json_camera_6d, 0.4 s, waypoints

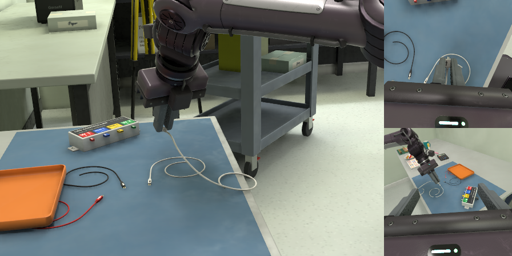R -4 -320 1195, -38 56 -74, -91 -7 42, 110. L -52 -9 955, -19 67 71, 89 -19 42, 9. Camera 400, -4 -94 -34
{"right": {"position": [-0.004, -0.320, 1.195], "rotation": [-0.180, -0.825, -0.535, -0.907, -0.072, 0.415], "gripper": 0.110}, "left": {"position": [-0.052, -0.009, 0.955], "rotation": [-0.421, -0.713, 0.561, 0.886, -0.193, 0.421], "gripper": 0.009}}

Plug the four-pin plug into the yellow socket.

{"right": {"position": [-0.004, -0.320, 1.196], "rotation": [-0.179, -0.826, -0.535, -0.907, -0.072, 0.415], "gripper": 0.110}, "left": {"position": [-0.107, -0.010, 1.048], "rotation": [-0.559, -0.677, 0.479, 0.782, -0.239, 0.575], "gripper": 0.000}}
